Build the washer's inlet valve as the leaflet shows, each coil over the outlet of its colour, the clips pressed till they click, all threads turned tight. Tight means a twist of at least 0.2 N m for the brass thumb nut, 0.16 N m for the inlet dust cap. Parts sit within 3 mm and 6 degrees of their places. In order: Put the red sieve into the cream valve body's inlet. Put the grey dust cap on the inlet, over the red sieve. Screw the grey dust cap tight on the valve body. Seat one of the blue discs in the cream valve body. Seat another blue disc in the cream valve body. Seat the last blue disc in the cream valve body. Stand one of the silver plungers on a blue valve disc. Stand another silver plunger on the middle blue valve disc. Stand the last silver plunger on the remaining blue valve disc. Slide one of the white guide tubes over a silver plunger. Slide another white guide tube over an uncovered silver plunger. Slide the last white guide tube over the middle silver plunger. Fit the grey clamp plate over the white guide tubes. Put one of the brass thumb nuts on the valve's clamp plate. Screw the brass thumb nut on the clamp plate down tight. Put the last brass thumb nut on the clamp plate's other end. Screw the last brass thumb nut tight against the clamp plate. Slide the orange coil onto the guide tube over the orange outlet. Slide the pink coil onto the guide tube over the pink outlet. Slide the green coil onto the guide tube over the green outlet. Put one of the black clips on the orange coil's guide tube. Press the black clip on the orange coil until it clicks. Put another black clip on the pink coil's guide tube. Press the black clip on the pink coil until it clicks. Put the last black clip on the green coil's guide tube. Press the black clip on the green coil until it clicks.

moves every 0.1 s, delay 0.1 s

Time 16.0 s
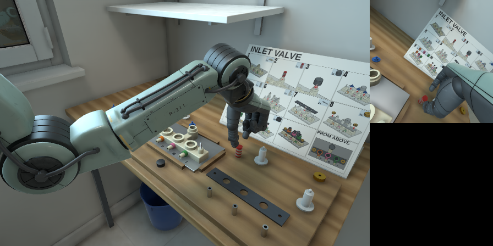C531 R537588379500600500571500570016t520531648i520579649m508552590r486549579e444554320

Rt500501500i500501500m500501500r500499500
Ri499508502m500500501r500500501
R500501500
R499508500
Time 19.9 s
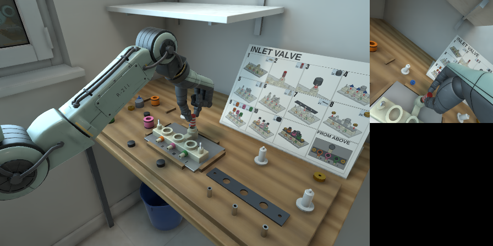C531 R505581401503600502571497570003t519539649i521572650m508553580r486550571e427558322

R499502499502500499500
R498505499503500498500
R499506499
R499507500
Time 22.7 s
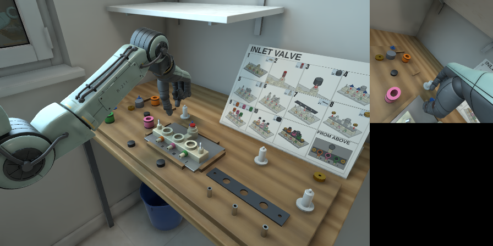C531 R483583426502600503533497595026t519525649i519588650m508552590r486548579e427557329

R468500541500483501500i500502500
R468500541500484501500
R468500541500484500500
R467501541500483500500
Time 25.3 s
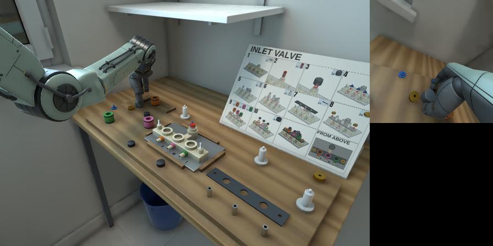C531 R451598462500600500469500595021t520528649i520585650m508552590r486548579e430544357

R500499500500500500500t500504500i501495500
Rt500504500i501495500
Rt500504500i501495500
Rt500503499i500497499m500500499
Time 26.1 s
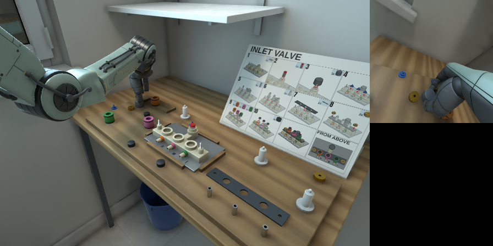C531 R451597462500600500469500595015t520532649i520581650m508553585r486548576e430544357

R500486499t500507499m500500496r500500497
R501479498500499500500m500500496r500500497
R505470494500496500500m500500496r500501497
R510462489500493500500m500500496r500501497
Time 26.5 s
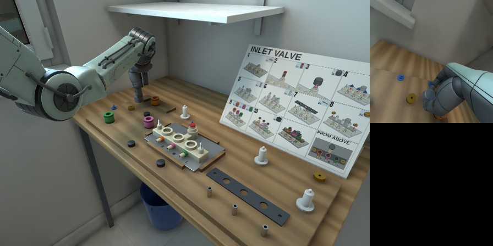C531 R452588461500600501467500594015t520532649i520581650m508553580r486549572e431543357

R517462480499492501500
R523466472499491501500m500501497r500501497
R528474466499491500500
R531480462499491500500
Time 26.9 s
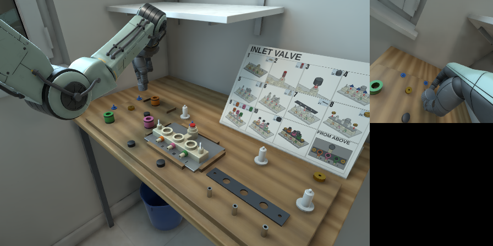C531 R464572448501600501453499588016t520532649i520581650m508554576r486550568e438542355

R532485460499491501500r500502499
R533488460499491501500
R533489460499491500500
R533488460499492500500
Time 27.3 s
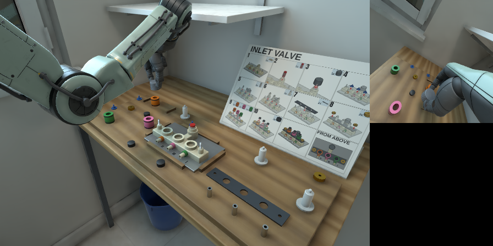C531 R479566431500600501442499581016t520532649i520581650m508554576r486552567e447542350

R533488460499492501500
R530489462498492501500
R519493476498495500500
R507498492499498500500
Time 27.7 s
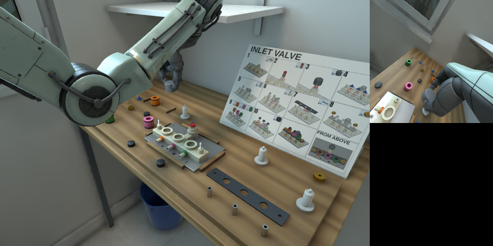C531 R490562418500600501435499576016t520532649i520581650m508554576r486552567e455539346

hold
R499500501
hold
hold
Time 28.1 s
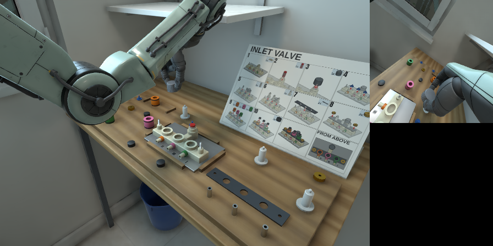C531 R490562419500600500434500575016t520532649i520581650m508554576r486552567e455539346

hold
R500501500e499497499
Re498494498
Re497491497
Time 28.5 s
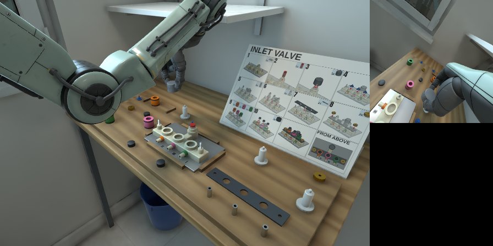C531 R490562419500600500434500575016t520532649i520581650m508554576r486552567e455538346

Re496489497
Re496487497
Re495486497
Re495485496
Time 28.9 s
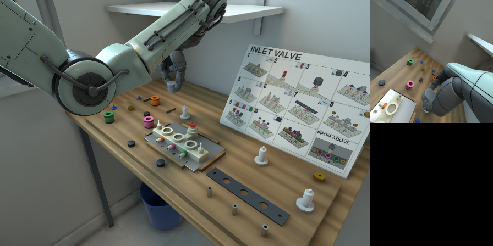C531 R490562419500600500434500576016t520532649i520581650m508554576r486552567e453532345

Re496485497
Re496486497
Re497487498
Re497489498
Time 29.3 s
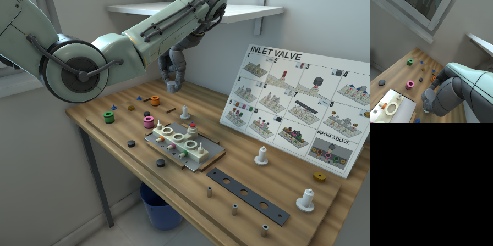C531 R490563419499600500434500575016t520532649i520581650m508554576r486552567e452525343

Re498492499
R500499500
hold
hold
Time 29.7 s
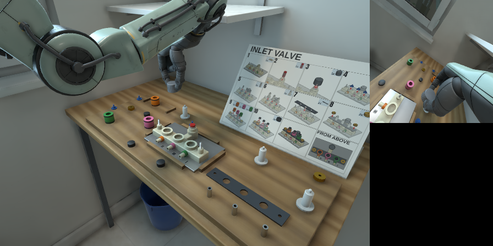C531 R490563419500600500434500575016t520532649i520581650m508554576r486552567e451523343

hold
R502499497500499500500
R514499482500496500500
R526501467500493500500
R529513464500492500500
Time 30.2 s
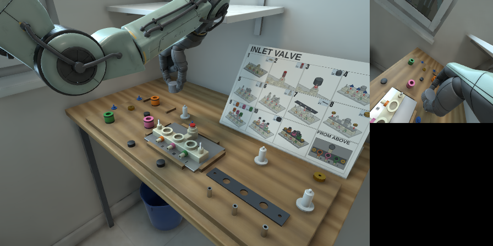C531 R496563411500600500430500572016t520532649i520581650m508554576r486552567e455522341

R525526470500492500500
R515534481499493500500
R507534491499495499500
R503527496500497499500
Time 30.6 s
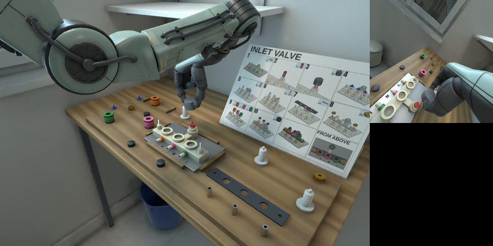C531 R504575402499600500424499564016t520532649i520581650m508554576r486552567e460520339

R501518498
R500510499
R500505500
hold
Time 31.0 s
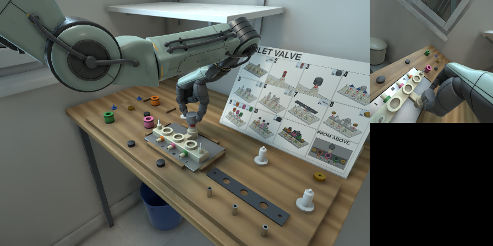C531 R504582402500600500422500563016t520532649i520581650m508554576r486552567e460520339

hold
hold
hold
hold
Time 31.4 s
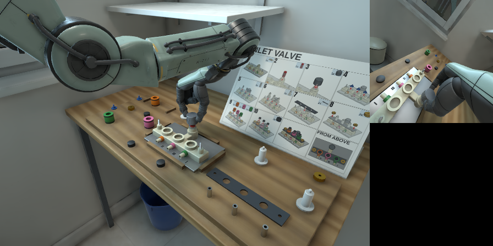C531 R505582402500600500422500563016t520532649i520581650m508554576r486552567e460520339

hold
hold
R500502499499500501500
R501505498
R501508499
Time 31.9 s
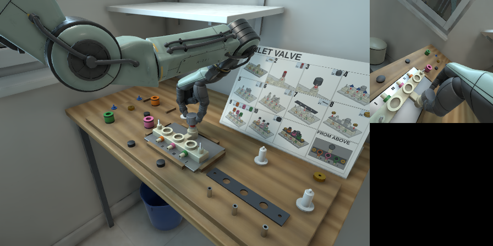C531 R505583401499600499422500563016t520532649i520581650m508554576r486552567e461519339

R500510499
R500508500
R500505500
R500504500
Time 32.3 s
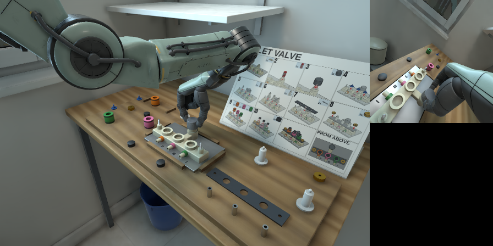C531 R505587401499600499422500563016t520532649i520581650m508554576r486552567e461519339

R500503500
R500501500
hold
R500500500
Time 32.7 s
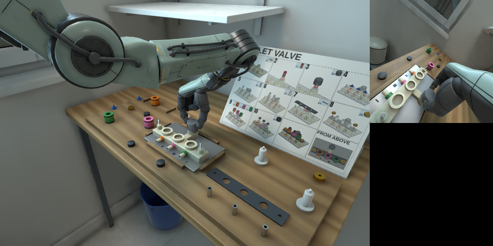C531 R505588401499600499422500563016t520532649i520581650m508554576r486552567e462519339

hold
R500500500500502500500t501508498i501491498
R500500500500515500500t501510497i501489497
R500500499500529500500
R499500498501536500500t502512497i502488497
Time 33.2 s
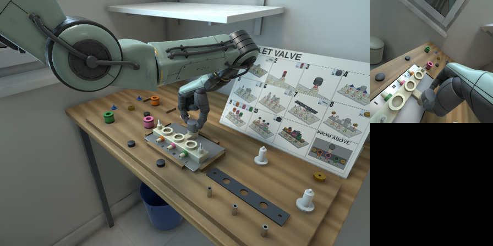C531 R505588402499600499434500575016t519532648i520580650m508554576r486552567e456524335

R499500498501539500500t502512498
R499499499500540500500
R500500499500539499500
R499500499500537499500
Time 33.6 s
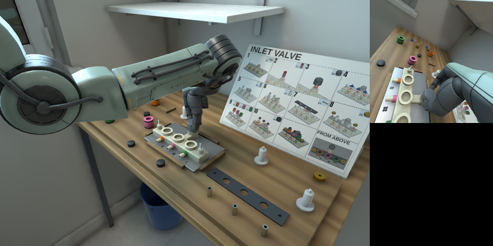C531 R505588401498600500487500599015t519532649i520581650m508554576r486552567e440534325

R499500499500534499500
R499500499500533499500
R499500499500531499500
R499500500500529499500
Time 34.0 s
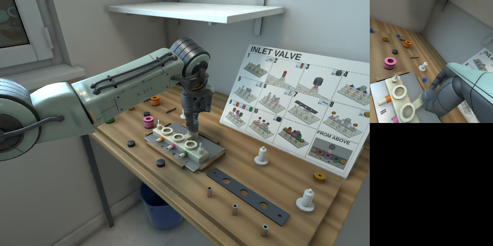C531 R505588401499600501544500590015t520533649i520581650m508554576r486552567e428539319

R499500500500528499500
R499500500500528499500
R499500500500528500500
R499500500500528500500
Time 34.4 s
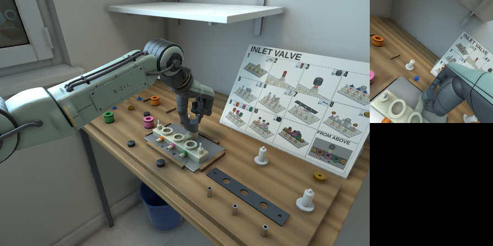C531 R505588401499600502578499563015t520533649i520581650m508554576r486552567e422540318

R499500500499528499500
R499500500499528499500
R499500500500529500500
R499500500499531500500
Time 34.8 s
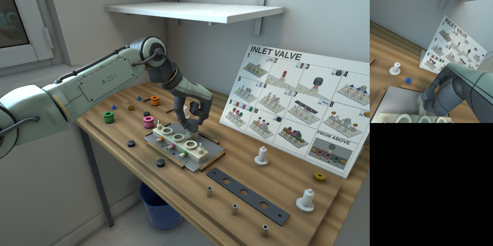C531 R504588401500600502597499524015t520533649i520581650m508554576r486552567e422540322

R500500500499533500500
R499500500499534500500
R499500501499536500500
R500500501499538500500
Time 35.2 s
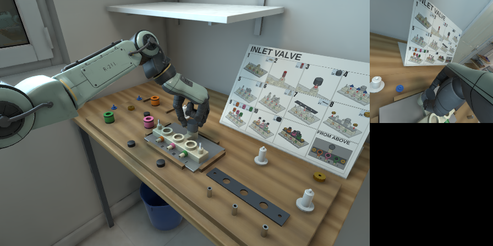C531 R504588401501600502598499479015t520533649i521581650m508554576r486552567e426536332

R500500501499539501500
R500500501499540501500
R500499501498530500500
R500499500498513500500
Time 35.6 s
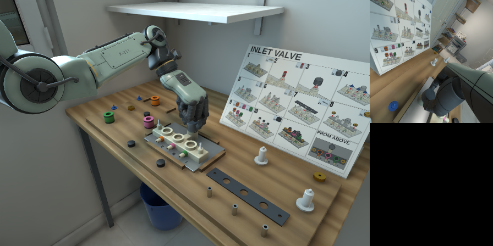C531 R504588401502600501570499428015t520533649i520581650m508554576r486552567e434528347

R500499500499503501500
hold
Ri501489498
R500499499t501505499i501495499
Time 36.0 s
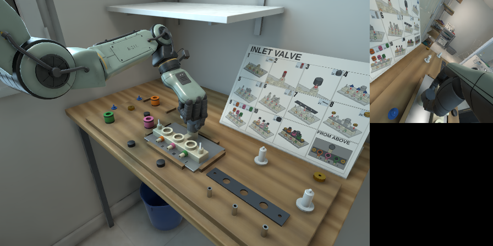C531 R504588401502600500565499424015t520533649i520581650m508554576r486552567e435527349

R501499499500500501500t499500500i501500500
R502499499500489501500t500499500i500501500
R501499499500471501500
R500499499500461500500t500500499i499501500
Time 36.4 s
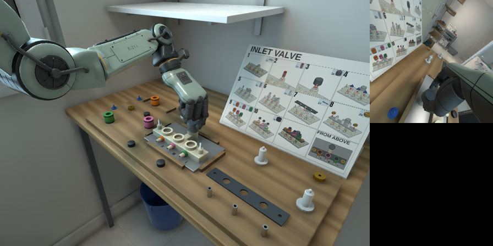C531 R505588401500600500575500433018t520530649i521582650m508554576r486552567e432531343

R500499499501460500500t500499500i500502500
R500500499501462500500t500495500i500505500m500500501r500499501
R500501500501464499500t499494500m500499507r500498505
R500501500501466499500t499496500i499502500m500498509r500497508
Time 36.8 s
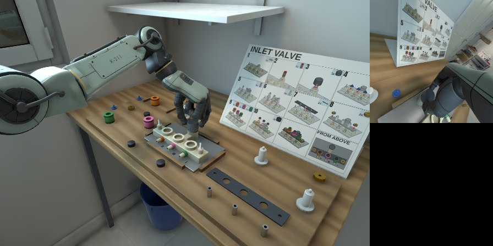C531 R505588401500600500600500494024t520526649i520586650m508553578r486551569e425538329

R500500500501468500500t499499500m500499509r500497508
R500499500501469500500t500501500m499500506r500499506
R500500500501470499500r500500504
R500500500501471500500m500501503
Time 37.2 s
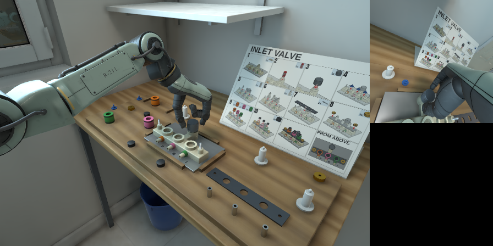C531 R505588401500600500591500541025t519525649i519587650m508552588r486549578e422540321

R500500500501472500500
R500500500501472500500r500500501
R500500500500472500500
R500500501500472500500
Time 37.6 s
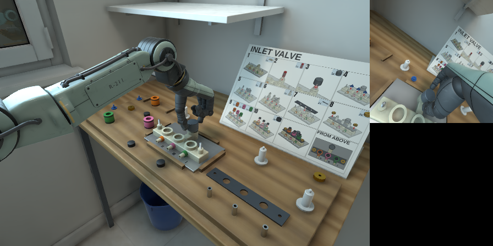C531 R505588401500600500569500572025t519525649i519587650m508553589r486549580e424540319

R500500501501471501500
R501500500501470501500
R500500500500469501500
R500500500500468501500
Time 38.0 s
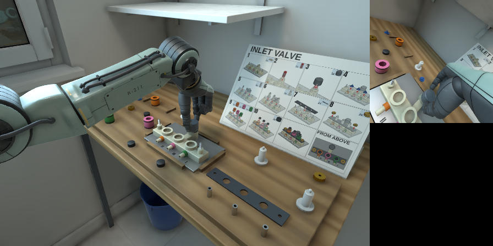C531 R505588401500600500530500595025t519525649i519587650m508553589r486549580e432538321

R500500500500466501500
R500500501500464501500
R500499501500462501500
R499499500500460501500t500502500i500498500
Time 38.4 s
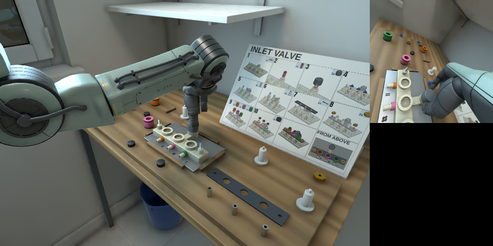C531 R505588402501600500477500597025t519525649i519587650m508553589r486549580e446531328

R499500500499460501500t500505500i501495500
R500500500499462501500t500505500i501495500
R500499500499474501500t500505500i501495500
R499498500499490501500t500501500i500498500
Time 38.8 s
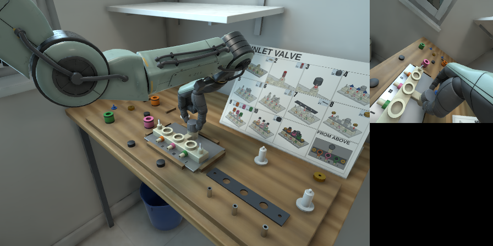C531 R505588402500600500427500568018t520530649i520582650m508553589r486549580e460520338

Rt500504499i500496499m500500498r500500498
Rt500509498i500492498m500499496r500500496
R500500500500512500500t501511497i501490497
R500500500500528500500t501512497i501489497m500500496r500500496
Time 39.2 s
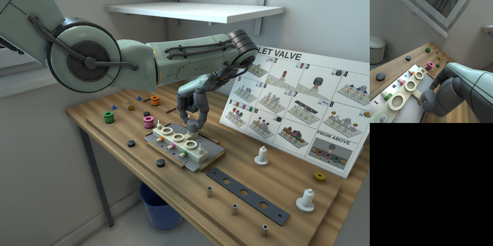C531 R505588402500600500426500567016t519531649i520580650m508552587r486549577e459522337

R500499499500537500500m500500496r500500497
R500499499500539499500m500500496r500500497
R500500499500539499500m500500496r500501497
R500500500501539499500
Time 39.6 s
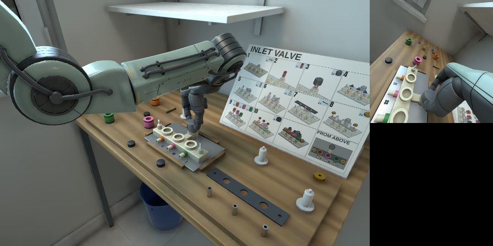C531 R505588401499600499473501596015t519531648i520579649m508552582r486549573e444533327

R500499500501537499500m500500496r500501497
R500499500500535500500
R500499500500533500500t503511498m500501497r500501497
R500499499500531499500
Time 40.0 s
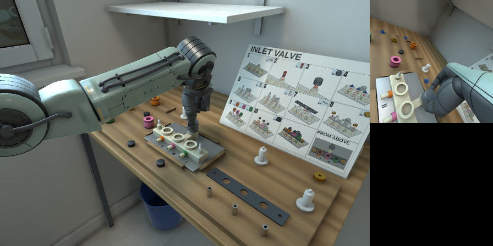C531 R505588401499600500528500596015t518531648i520579649m508552577r486550570e431538321

R500499499500529499500
R500500500499529499500
R500500500499529499500
R500499500500528499500
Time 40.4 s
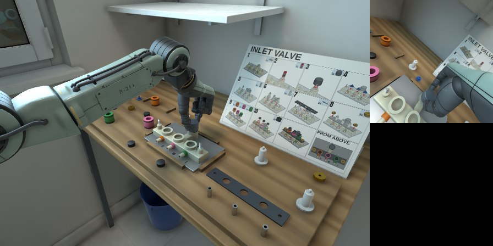C531 R505588401499600500568501574015t519532649i520579649m508553576r486551568e424540319

R500499499500528499500
R500499499499529499500
R500499500499529500500
R500499500499529500500
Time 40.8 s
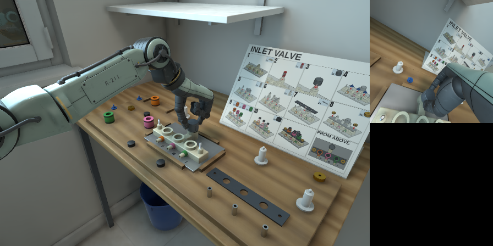C531 R505588401500600501593500538015t520532649i520579649m508553576r486551568e422540321

R499499500499530500500
R499499500499532500500
R500499500499534500500
R500500500500536500500
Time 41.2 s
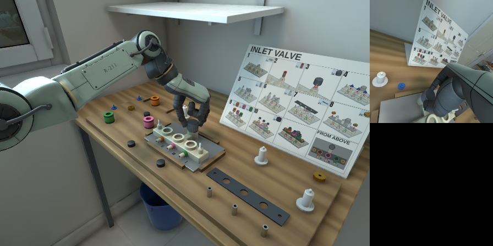C531 R505588401500600501600500490015t520532649i520579649m508553576r486551568e425537331

R499500500500537500500
R499499500499539501500
R500499500499540501500
R500499500499528501500
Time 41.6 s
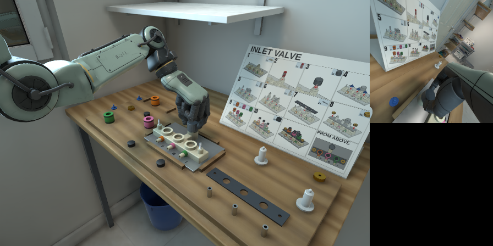C531 R505588401501600501572500431015t520531649i520579649m508553576r486551568e433530345

R500499499499511501500
hold
hold
R500499500
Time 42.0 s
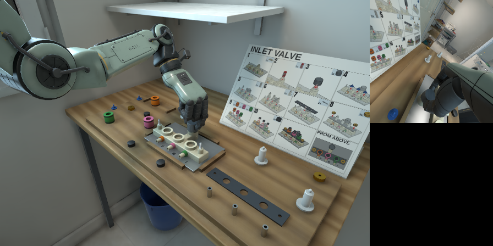C531 R505588401500600501565500424016t520531649i520579649m508553576r486551568e435528348

R500499500t500511497i501491498r500501499
Rt500505499i500496499r500501500
Rt501500500i500500499r500499500
R500499500500487500500t501499500i500501500r500499501
